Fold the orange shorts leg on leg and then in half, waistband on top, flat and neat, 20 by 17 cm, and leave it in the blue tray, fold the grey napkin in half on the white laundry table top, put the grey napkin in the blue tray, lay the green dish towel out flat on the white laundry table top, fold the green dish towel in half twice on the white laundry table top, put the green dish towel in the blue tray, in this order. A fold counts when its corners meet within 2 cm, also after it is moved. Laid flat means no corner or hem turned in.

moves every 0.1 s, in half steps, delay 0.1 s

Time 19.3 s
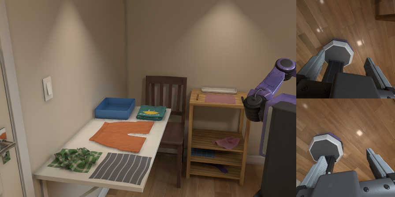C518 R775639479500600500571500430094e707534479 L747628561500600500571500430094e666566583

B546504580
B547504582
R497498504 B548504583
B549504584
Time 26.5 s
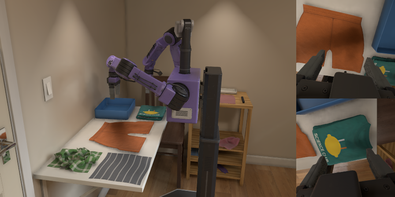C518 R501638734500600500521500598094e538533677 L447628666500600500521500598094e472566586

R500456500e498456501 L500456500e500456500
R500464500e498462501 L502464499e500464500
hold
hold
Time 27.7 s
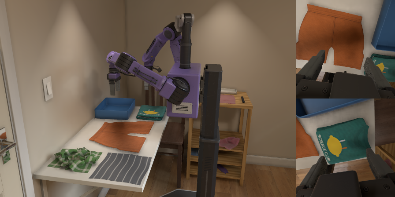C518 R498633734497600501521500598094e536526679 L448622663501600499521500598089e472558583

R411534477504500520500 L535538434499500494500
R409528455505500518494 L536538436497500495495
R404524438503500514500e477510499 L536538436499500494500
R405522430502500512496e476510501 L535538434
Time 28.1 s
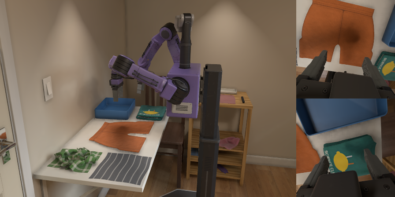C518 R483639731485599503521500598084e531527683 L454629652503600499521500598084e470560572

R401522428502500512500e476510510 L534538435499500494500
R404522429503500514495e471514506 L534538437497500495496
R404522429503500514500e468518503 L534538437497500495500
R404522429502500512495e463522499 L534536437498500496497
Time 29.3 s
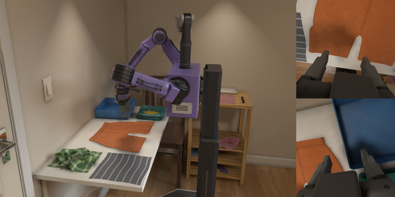C518 R446648704470595507521500598070e518534689 L467643628510600498520500598077e472565549

R498500496e503498544 L498500496500500500497
R488506473e492506515 L509510482
R475512441499500503497e480514474 L519522463499500498500
R464518410e471522441 L529532444500500496500
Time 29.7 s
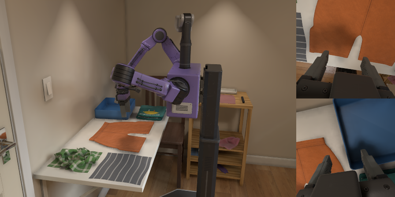C518 R446648703470595507521500598070e519533696 L468644627510599498521500598077e472565548

R459520397e470526430 L532536436
R469516419501500502500e477522456 L526528450500500496497
R482510457e486512496 L516516474
Re493504531
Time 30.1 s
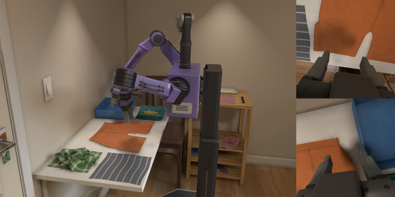C518 R440651688469595507521500598067e514537686 L472649617512599498521499598073e475568540

R499500503e496500548
Re496502552
R500500496e495504550 L501500497500500500497
R489506470e485512524 L509510479
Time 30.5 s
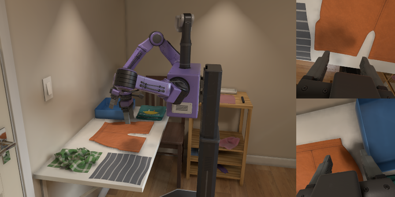C518 R439652687468595507521500598067e513538692 L473650617512599498521500598073e475568539

R475512439501500502497e476522485 L521522462499500498500
R462518411502500504497 L524532451498500496500
R458520398 L521536450498500496495
R458522394500500504500 L515536456
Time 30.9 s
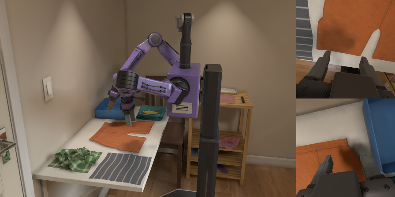C518 R436653679468594507521500598064e509541692 L476653612513599497521500598070e477570535

R458522394e467546450 L514536459499500498497
R459522397e463552468 L514534463
R459520397499498503497e458560484 L514534463499500498497
R458520398500498504500e455568488 L514534461
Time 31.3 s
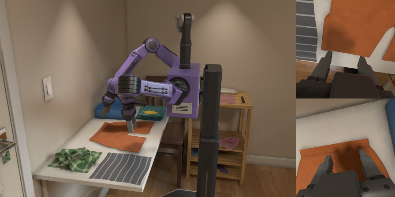C518 R428657661466594508521500598064e503549682 L478659605514599497521500598062e480573529

R457522396e457576487 L513536459499500498497
R457522396500500504500e458586484 L514536461
R458522398500500504494e460596480 L514536461499500498497
R464530410e466600479 L514534461
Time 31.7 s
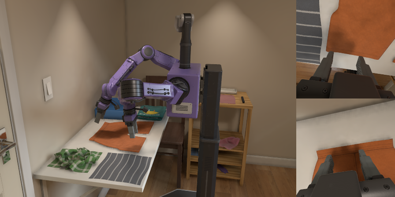C518 R421661643465593508521500598061e496562680 L481665598515599497521500598056e483576524

R476542424499500503495e474596477 L514534461499500498497
R483552437e482598478 L515534460
R488556443e490596476 L514534463
R492544459e495574478 L510526472499500498500
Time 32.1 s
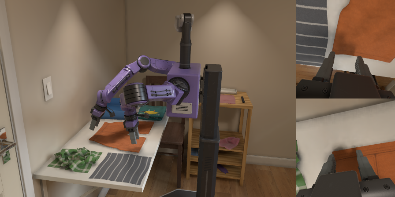C518 R416667629464593508521500598050e491579676 L483671591516599497521500598050e487580519

Re498542488
L502504495
hold
hold
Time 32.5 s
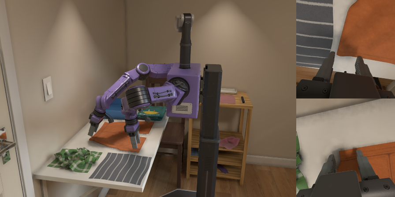C518 R415673624463593508521500598050e490588673 L484674588517598496521500598050e489582517

R497512499 L500510500
R496526497e499530498 L499522498
R495536496 L496532497
R495536496e501548497 L496532497
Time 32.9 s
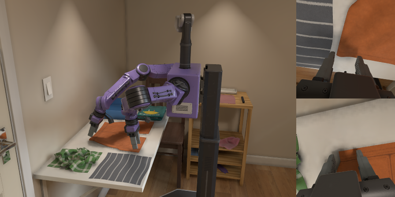C518 R415674624463593508521500598050e490590673 L484676587517598496521500598050e489582517

R496528497e501538497 L497528499
R499522498e500532500 L500522500
R500518500e501522502 L500516500
R500516500 L500514500
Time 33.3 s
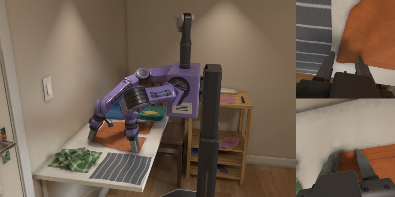C518 R414680623463593508521500598050e490597673 L484681587517598496520500598050e487583519

R500512500 L498510501
hold
hold
L500504500500500500500
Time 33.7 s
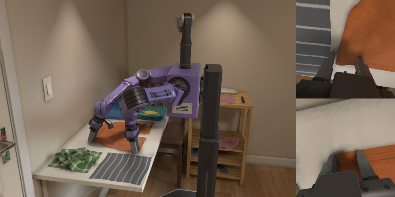C518 R414681623463593508521500598050e490599673 L484682587517598496521500598050e486584519

hold
hold
hold
R503506501 L500506500
R504508503
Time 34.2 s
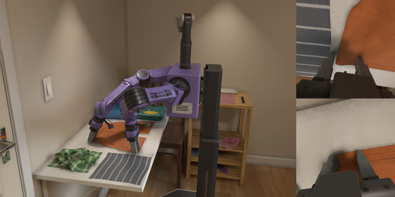C518 R414681623463593508521500598050e491599673 L484682587517599497521500598050e486584519

L500508500
hold
Re498510505
hold
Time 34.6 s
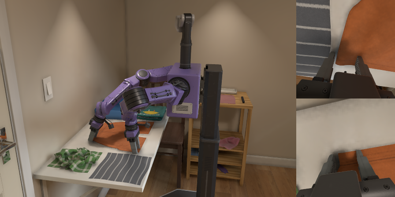C518 R414681623463592508521500598050e490599673 L484683587517599497521499598049e487584519

hold
hold
R501508502499500498495 L500508500497500499493
hold
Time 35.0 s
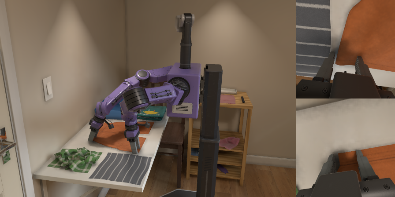C518 R414681623463592508521500598050e490600674 L484683587517599497521499598049e487584519

R501508502 L499506503
hold
R500508500499500498494 L499508498499500498494
R501508502 L500508500
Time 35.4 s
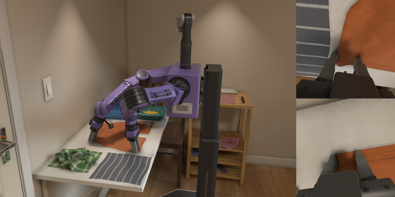C518 R414681624463593508520499598045e490599674 L484683588517599497521500598042e486584519

R500508500497500499493 L499506498499500498495
R501508502 L500506500
hold
R500508500500502500494 L500506500498500501494
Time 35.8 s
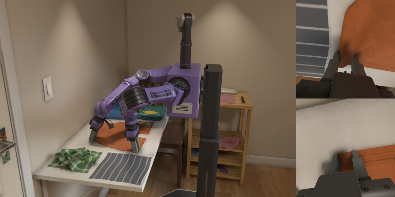C518 R415681624463593508520500598032e490599674 L484682588517599497521499598031e486584519

hold
R500508500500500500495 L500506500497500499495
hold
R500508500497500499500
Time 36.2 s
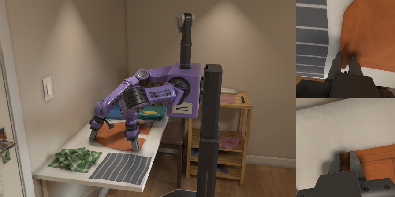C518 R415681625463592509521499598022e490599674 L484683588516599497521499598021e486584520

R500508500497500499494 L500506500499500498494
hold
R500508500
R500508500499500498494 L500506500500500500495
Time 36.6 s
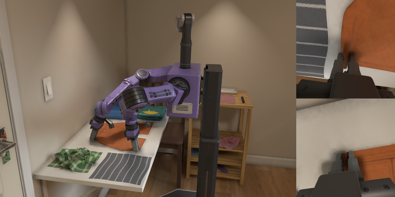C518 R415681625463592508521500598016e490599675 L484682589517599497521500598015e485584520

hold
L500506500
hold
R500506500500500500497 L500506500499500498496
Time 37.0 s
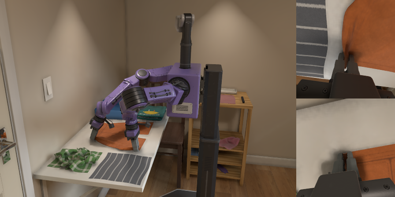C518 R415681625463593508521500598010e490599675 L484682589516599497521500598011e485584520

L501506502
R498506501
hold
hold
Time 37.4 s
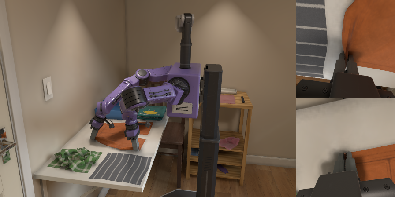C518 R415681625463593508521499598007e490598675 L484682589517599497521500598008e485584520

hold
R499506503
L501506502
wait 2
L500506500
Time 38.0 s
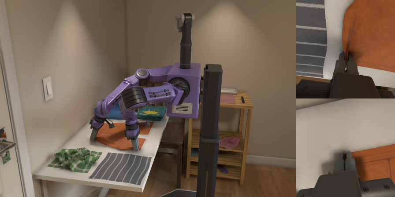C518 R415681625463593508521499598006e490598676 L484682589517599497521500598008e484584521

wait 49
R502490504496500500500 L502478504497500499500
R503474505491500500500 L504452507496500500500
R505464509489500501500 L505432513494500501500
R505458509488500502500 L508428519
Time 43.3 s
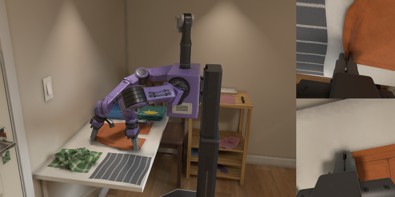C518 R415680625463593507521501598006e489596678 L484680590517599496521501598008e485582521

R505460513489500501500 L508430523494500501500
R504462516489500501500 L506432529
R503466519488500499500e497474549 L507436535494500501500
R502468521488500499500 L508438541494500501500
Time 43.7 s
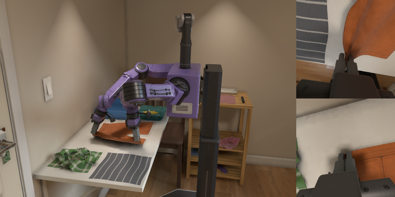C518 R416673627462593500520508598006e488589685 L485667593516598493521504598008e485577522

R504468525487500500500 L511442546494500501500
R506470529489500501500 L511444551496500500500
R507472530489500501500 L513448554496500500500
R508474532489500501500 L513452559496500500500
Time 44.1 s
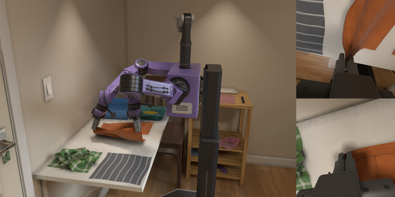C518 R417668631462592494520515597006e488584694 L486657601515598489521508598008e481570529

R507476535489500501500 L514456565496500500500
R509478538489500501500 L514460569496500500500
R508482541489500501500 L516464573494500501500
R508484541489500501500e514492561 L517470575
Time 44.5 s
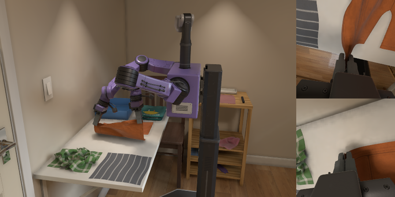C518 R418664636461591489520520596006e489580702 L488650610514598487521510597008e476565541

R509486543489500501500 L518474577496500500500
R511488542487500500500 L519480578496500500500
R510490545487500500500 L517484579496500500500
R510492545489500501500 L518490581496500500500
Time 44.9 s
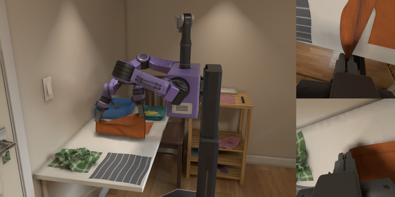C518 R419661644460590482520528594006e492578712 L491644624514598483521514597008e471562556

R510496545489500501500 L518496581496500500500
R508500541489498501500 L517500579496500500500
R508504541489498501500 L517506579496500502500
R508506541489500501500e523514551 L516510577496500502500
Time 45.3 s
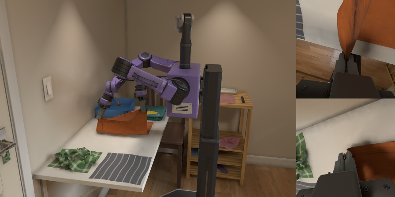C518 R421660652460588476520534592006e495578722 L494643638514597479521518596008e469561572

R509508538489500501500e521520548 L517516575495500503500
R509508538489500501500 L516522573
R508512537488500499500 L515526571496500500500
R508514537489500501500 L514530569496500500500
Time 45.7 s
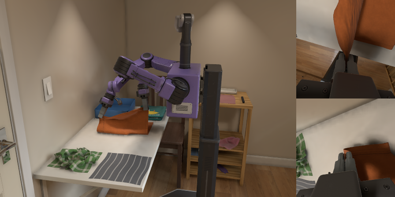C518 R422661658459586470519540590006e499580730 L497645651512596476521521596008e470563588

R508518532488500502500 L514536565496500500500
R508520532489498501500 L514540561496500502500
R507522530489500501500 L512546557496500502500
R505524527489500501500 L512548553496500502500
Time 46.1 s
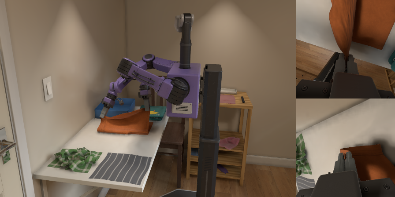C518 R424664664459584464519546587006e503584736 L500651662512596473521524595008e473568601

R506526524488500502500 L510552549496500502500
R505526522489498501500 L509550543496500502500
R504518516 L506536529
R501508506496500500500 L503518514498500501500
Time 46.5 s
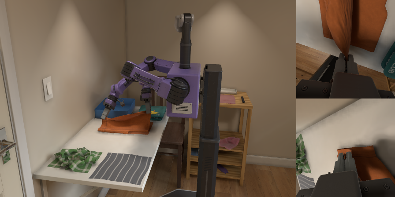C518 R425668669458581459518552584006e506588741 L501659671511595470520527594008e477575612

hold
R499500498
hold
L500500500
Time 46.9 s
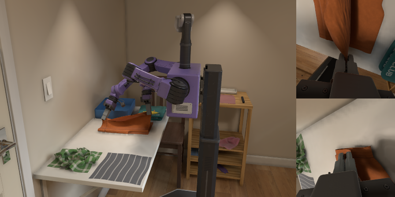C518 R425669670458580457518554583006e506589742 L502662673511595469520528594008e478576615

hold
Le485534492
Le474560480
Le469584476
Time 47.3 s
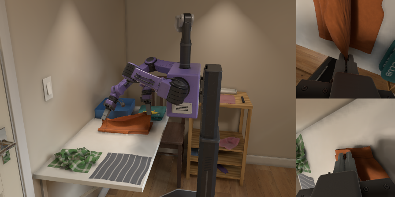C518 R425669670458580457518554583006e506589742 L502662673511595469520528594008e477577614

Le476592481
Re500498500 Le484592482
Le491592482
Le499584489
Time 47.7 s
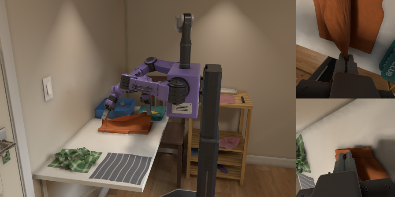C518 R425669670458580457518554583006e506589742 L502662673511595470520528594008e473592611

Le505580493
R500504500498500501500 L500508504e511568499
R498510501494500501500 L503524510498500501500
R499518503491498500500 L506536515496500502500
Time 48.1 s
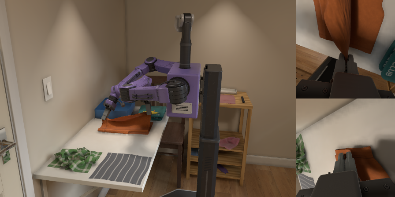C518 R425669670458580457518554583006e506589742 L502662673511595470520528594008e473606609

R498522505489498501500 L508544519494500501500
R498522505491498500500 L506542520
R498518505492500502500 L504538516
R498516505 L504534512498500501500
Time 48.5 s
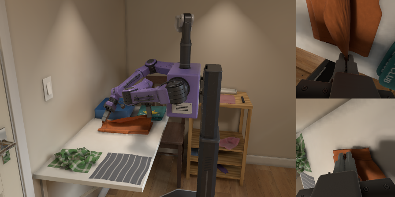C518 R425673670458578452517558580006e507594743 L503669676511594467520531593008e477610613

R500514504496502502500 L502532508
R500512504496500502500e508520507 L502532508498500501500
R500512504496500500500 L502532508
R500512504496500500500 L501526506
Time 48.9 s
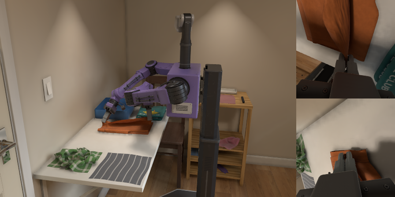C518 R425675671458576451517560578006e508596744 L503674678511593466520532593008e479613615

L502516504
L501506502500500500500
hold
hold
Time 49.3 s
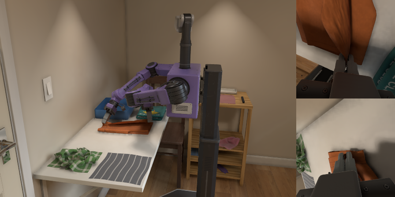C518 R425677672458575449517562577006e509599744 L503678678510593465520532593008e480614616

hold
R498488492504500500500 L499476485502500499500
R496474484509500500500 L496452471504500500500
R494464476511500499500 L493432456508500498500
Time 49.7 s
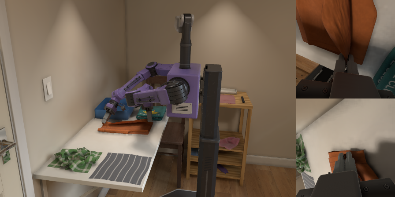C518 R425677672458575449517561577006e509599744 L503677678510593465520532593008e480614616

R495462473512500498500 L491428453508500498500
R495462473512500496500 L492428455508500498500e462478445
R495462473512500496500 L492430455506500499500
R495464473512500498500e478466471 L490432447508500498500
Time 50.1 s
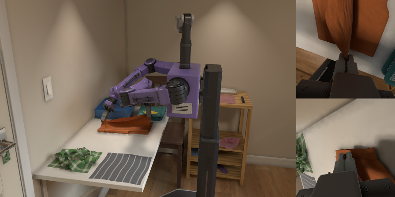C518 R424670667459579455517555582006e505591741 L502664670511595471520527594008e473610607

R494466467514500497500e479464468 L487432437510500497500
R493468465517500498500e476468463 L486432431513500495500
R492468463516500496500 L485436429513500495500
R492476468514500497500 L486450435510500497500
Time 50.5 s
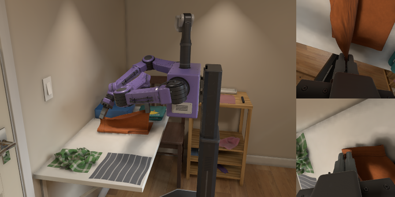C518 R422664662460584462518548586006e502585736 L500652660513597477520520596008e467606595

R495484473510500497500 L488464443506500499500
R495490478508500498500 L491474448504500498500
R497492481506500499500 L491478453504500498500
L493492465504500498500
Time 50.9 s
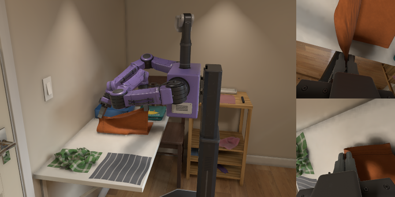C518 R421661657461586468519542589006e499581730 L497646650514597482520515597008e463604582

R499500494 L496504480
R500504500 L498516492
L499518498
R501504502
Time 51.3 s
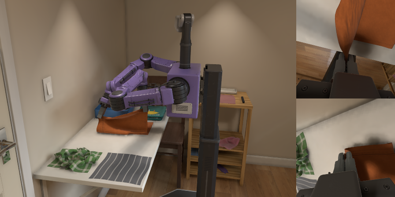C518 R421661656462587469519541589006e498581728 L497647646514598484521513597008e463605576

hold
hold
hold
hold
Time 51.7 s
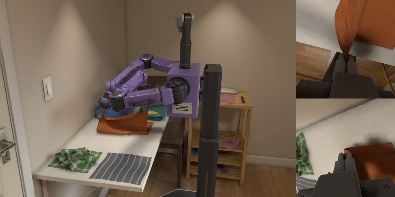C518 R421661656462587469519541589006e498581728 L497648646514598483521514597008e463605576

R501506506498500501500 L504510512496500502500e503510519
R501512511496500500500 L508520523494500501500e504512534
R504516516494500501500 L511530533492500502500
R505516518492500502500 L511532537494500501500
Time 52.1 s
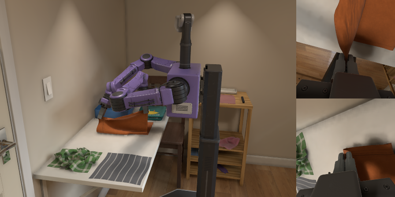C518 R421662657461586468519541589006e498581729 L497649647514597482520515597008e463607578

R504516516492500502500 L511532537494500501500
R503518514492500502500 L511532535494500501500
R503518514492500502500 L510532536492500502500
R504520516490500503500 L510536536492500502500
